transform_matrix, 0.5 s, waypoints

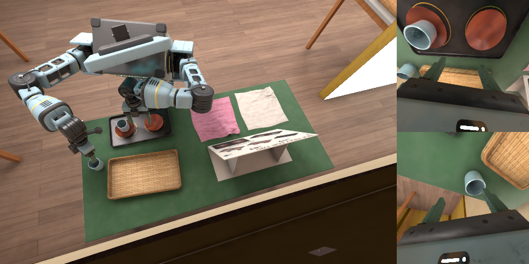R 605 -160 109, 22 -15 -96, 55 83 -1, 88. L 421 62 124, 28 6 -96, -12 99 2, 78. Base. Camera 841 342 999, -40 1 -91, -6 100 4
right matrix: -0.805 0.552 0.215 0.605 0.531 0.834 -0.154 -0.160 -0.264 -0.010 -0.964 0.109; gripper: 0.088
left matrix: -0.953 -0.123 0.276 0.421 -0.112 0.992 0.056 0.062 -0.281 0.023 -0.959 0.124; gripper: 0.078
base: 0.000 0.000 0.000

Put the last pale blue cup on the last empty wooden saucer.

right matrix: -0.722 0.653 0.229 0.615 0.624 0.758 -0.192 -0.126 -0.299 0.004 -0.954 0.105
left matrix: -0.999 0.004 0.052 0.438 0.004 1.000 0.006 0.147 -0.052 0.007 -0.999 0.127
